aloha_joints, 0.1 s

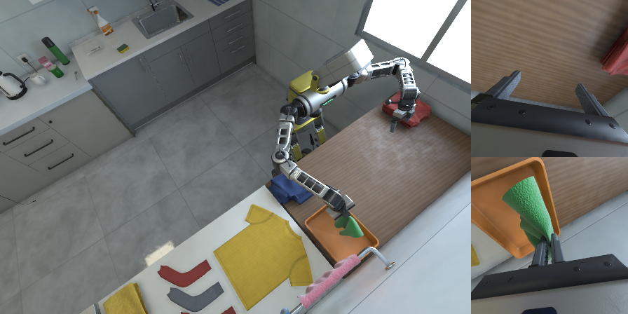R joints 94 51 -85 62 -74 74 -164, 606 -329 222, 33 36 -87, 3 92 39, 8. L joints 81 71 -68 123 83 -93 51, 409 290 201, 26 1 -97, -1 100 0, 109. Torso joints 375. Base. Camera 662 -808 1345, -49 17 -86, 54 83 -14
[1.412, 1.234, -1.192, 2.139, 1.440, -1.630, 0.888, 0.99, 1.639, 0.886, -1.489, 1.083, -1.296, 1.298, -2.861, 0.07, 0.375, 0.000, 0.000, 0.000]

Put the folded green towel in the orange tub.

[1.411, 1.234, -1.192, 2.139, 1.440, -1.630, 0.888, 0.99, 1.650, 0.858, -1.508, 1.014, -1.345, 1.291, -2.839, 0.04, 0.375, 0.000, 0.000, 0.000]
